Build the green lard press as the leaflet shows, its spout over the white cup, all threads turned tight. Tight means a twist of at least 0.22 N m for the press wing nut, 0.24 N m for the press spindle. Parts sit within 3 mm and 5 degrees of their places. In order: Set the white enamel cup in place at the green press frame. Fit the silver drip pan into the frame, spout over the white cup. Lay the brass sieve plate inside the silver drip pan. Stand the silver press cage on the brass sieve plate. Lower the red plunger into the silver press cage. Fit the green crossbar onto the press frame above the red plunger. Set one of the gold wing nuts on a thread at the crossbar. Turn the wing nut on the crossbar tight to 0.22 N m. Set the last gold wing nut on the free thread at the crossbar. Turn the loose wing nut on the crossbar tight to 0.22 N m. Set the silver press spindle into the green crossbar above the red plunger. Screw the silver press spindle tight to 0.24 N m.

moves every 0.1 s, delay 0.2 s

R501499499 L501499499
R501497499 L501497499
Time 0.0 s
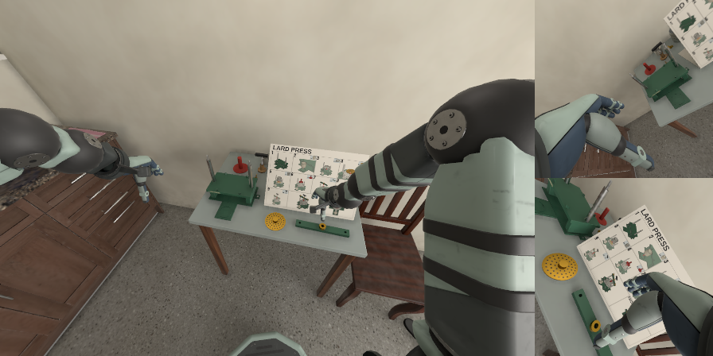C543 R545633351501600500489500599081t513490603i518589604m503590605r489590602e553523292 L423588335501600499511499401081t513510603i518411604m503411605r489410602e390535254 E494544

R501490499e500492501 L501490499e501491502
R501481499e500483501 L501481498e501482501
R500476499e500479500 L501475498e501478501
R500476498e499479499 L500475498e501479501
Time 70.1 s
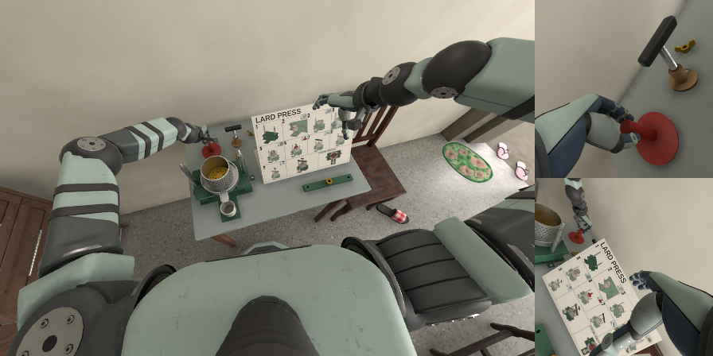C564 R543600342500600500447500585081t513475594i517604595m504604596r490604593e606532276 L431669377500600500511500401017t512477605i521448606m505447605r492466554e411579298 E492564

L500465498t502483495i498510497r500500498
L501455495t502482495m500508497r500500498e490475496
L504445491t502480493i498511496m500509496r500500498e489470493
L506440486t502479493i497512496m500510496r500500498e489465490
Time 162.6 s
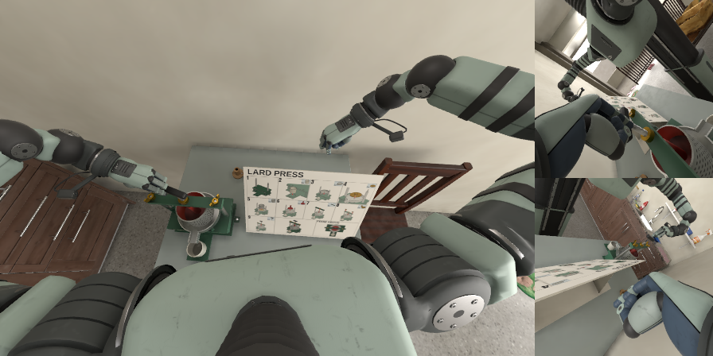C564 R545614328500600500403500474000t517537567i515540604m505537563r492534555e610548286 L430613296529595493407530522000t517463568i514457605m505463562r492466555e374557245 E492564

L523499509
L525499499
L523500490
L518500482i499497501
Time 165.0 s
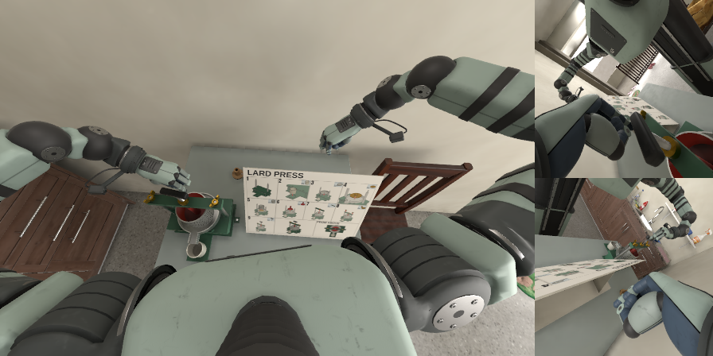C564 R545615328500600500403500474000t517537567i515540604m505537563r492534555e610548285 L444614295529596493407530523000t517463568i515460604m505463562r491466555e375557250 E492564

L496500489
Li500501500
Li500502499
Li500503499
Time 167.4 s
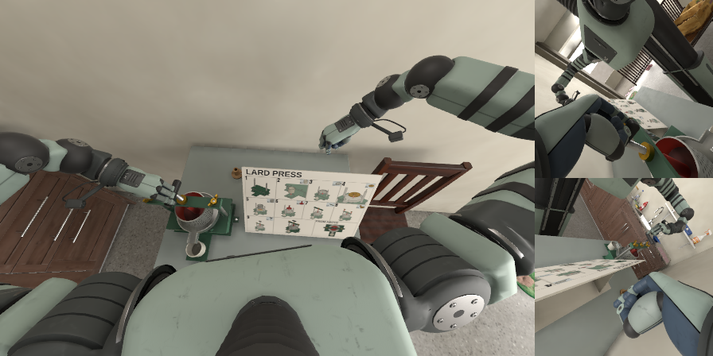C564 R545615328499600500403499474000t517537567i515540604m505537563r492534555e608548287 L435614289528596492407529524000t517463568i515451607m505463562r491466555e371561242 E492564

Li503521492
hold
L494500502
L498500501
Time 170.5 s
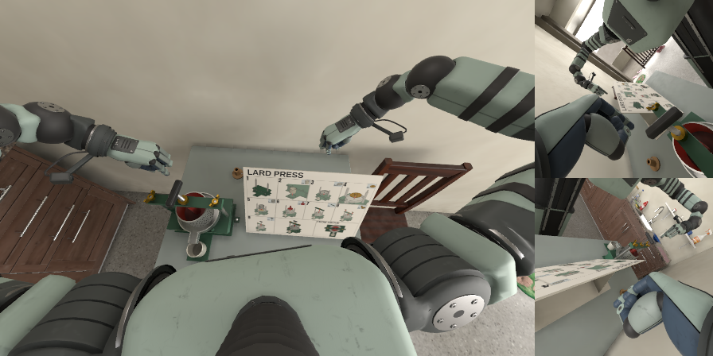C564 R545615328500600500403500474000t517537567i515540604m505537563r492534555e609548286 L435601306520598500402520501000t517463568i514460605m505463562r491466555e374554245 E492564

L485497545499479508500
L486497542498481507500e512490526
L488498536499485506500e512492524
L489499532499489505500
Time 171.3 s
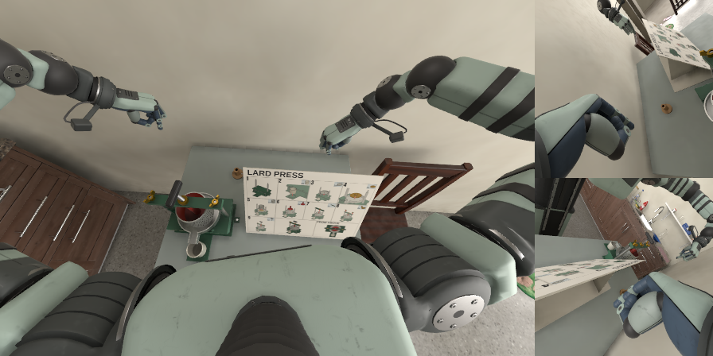C564 R545615328500600500403500474000t517537567i515540604m505537563r492534555e609548285 L423600339501600500411501455000t517463568i514460605m505463562r491466555e384544263 E492564

hold
hold
hold
Lt500500506i499493502m500500503r500500501
Lt499507524i499477504m499498517r500501511
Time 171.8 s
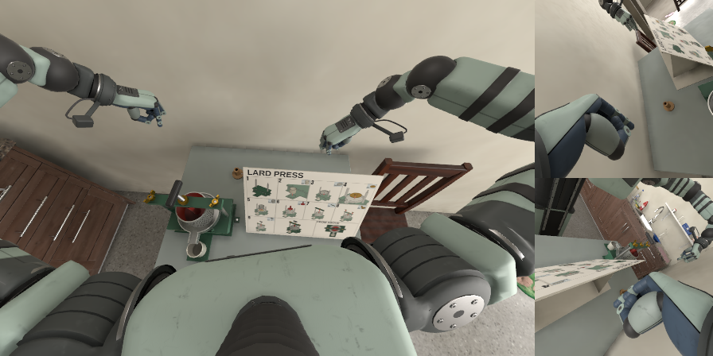C564 R545615328500600500403500474000t517537567i515540604m505537563r492534555e610548286 L423599341500600501411500455000t517463568i514460605m505463562r491466555e385543265 E492564

L500499498t497528536i501462502m498481536r499489535
Lt496543529i503463499m498454538r498464545
Lt497540514i504473496m499455525r498443534
Lt498526501i503485496m500464508r499456515
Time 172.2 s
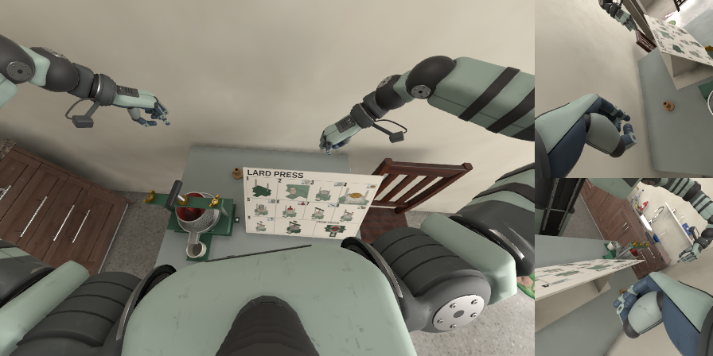C564 R545615328500600500403500474000t517537567i515540604m505537563r492534555e610548285 L423599341500600501411500455005t516468590i513439608m504462580r491468568e385543265 E492564

Lt499512498m500483500r500474501
Lr500490498
hold
Rt500500505i499506502m500500502r500500501 Lr500498499
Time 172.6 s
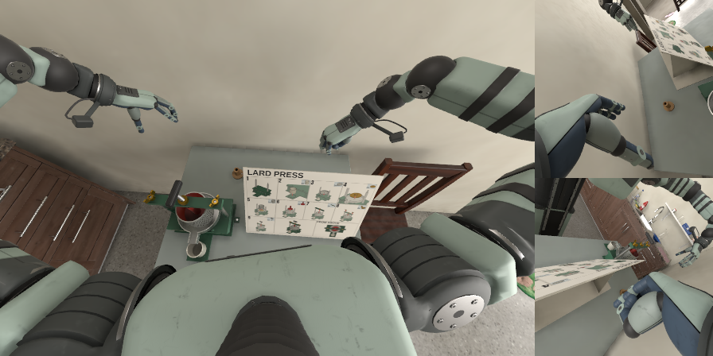C564 R545615328500600500403500474000t517537567i515540604m505537563r492534555e610548286 L423599341500600501411500455081t513509604i517415606m503414605r489415603e385543265 E492564

Rt499494523i499522504m500502516r500498510
Rt497475536i501533503m499518534r499504529
Rt496459531i503539499m498540539r498532545
Rt497458515i504531496m499550526r497555536
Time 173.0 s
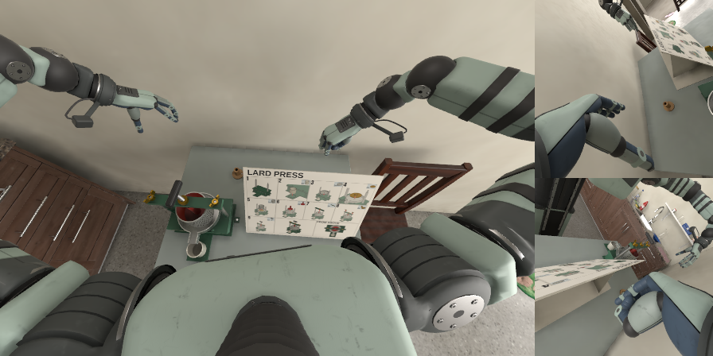C564 R545615328500600500403500474000t517536580i514552607m505536572r492532561e610548286 L423599341500600501411500455081t512511603i517415605m503411605r489410602e385543265 E492564

Rt498473502m500534510r498551518
Rt499487498m500520501r501526503
Rm500508499r501512498
hold
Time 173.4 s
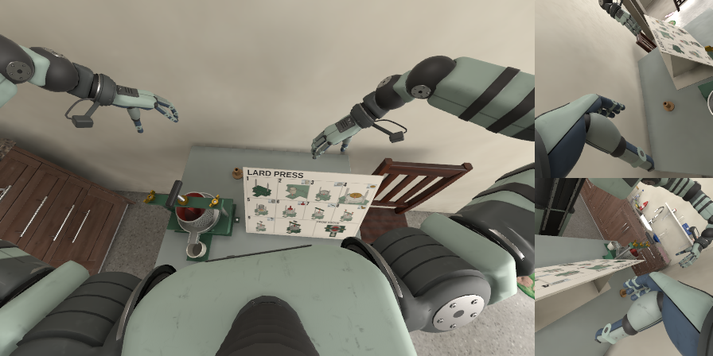C564 R545615328500600500403500474080t513493604i517588605m503584606r489583603e610548286 L423599341500600501411500455081t512511603i517415605m503411605r489410602e385543265 E492564

hold
Rt500499500
hold
hold
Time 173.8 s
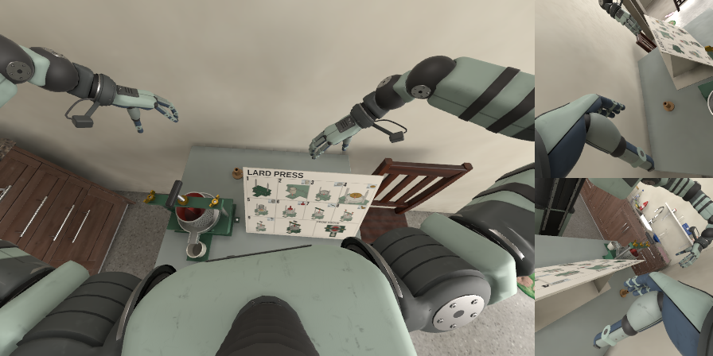C564 R545615328500600500403500474081t512490603i518589604m503590605r490590602e610548286 L423599341500600501411500455081t512511603i517415605m503411605r489410602e385543265 E492564

hold
hold
hold
hold
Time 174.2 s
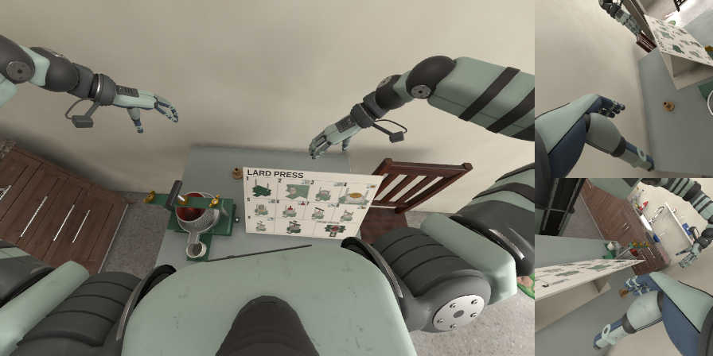C564 R545615328500600500403500474081t512489603i518589604m503590605r490590602e610548286 L423599341500600501411500455081t512511603i517415605m503411605r489410602e385543265 E492564

hold
hold
hold
hold
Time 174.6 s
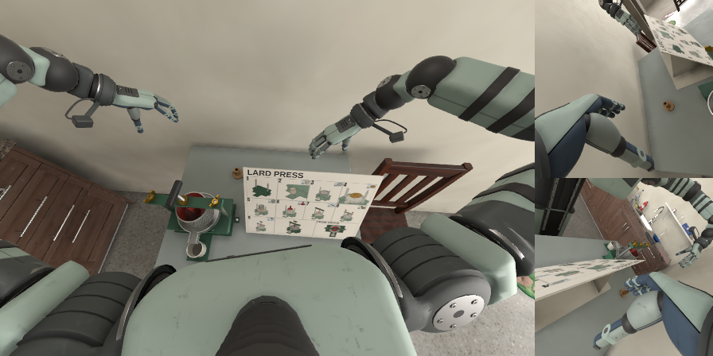C564 R545615328500600500403500474081t512489603i518589604m503590605r490590602e610548286 L423599341500600501411500455081t512511603i517415605m503411605r489410602e385543265 E492564

done
